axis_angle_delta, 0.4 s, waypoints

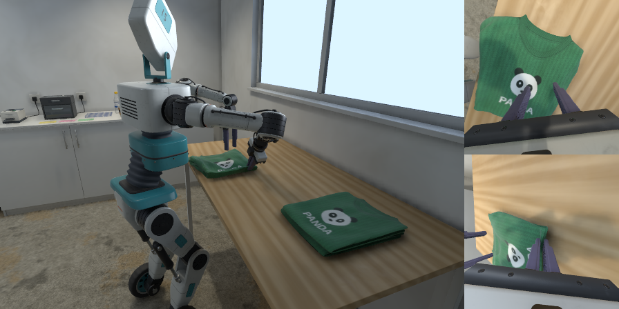R 458 -160 815, 20 54 -82, -28 -77 -57, 8. L 472 11 880, 3 2 -100, 98 20 3, 61. Base. Camera -437 -1062 1338, 61 71 -34, 76 -65 0

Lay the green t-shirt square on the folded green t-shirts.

right gripper: 0.8
left position: 6.2 3.7 -0.4; rotation: -0.01 0.05 -1.00 18.1; gripper: 6.6
base: 0.0 0.0 0.0
